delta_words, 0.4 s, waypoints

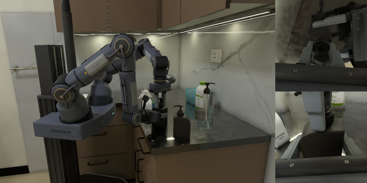R 107 343 944, 64 21 74, 76 0 -66, 77. L 113 292 942, 0 100 0, -86 0 -51, 32. Base. Camera 411, -1 22 97, 100 3 0

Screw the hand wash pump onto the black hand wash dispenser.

R left 1 tipaway 0 close 5 L near 1 tipaway 0 open 12 B500500500
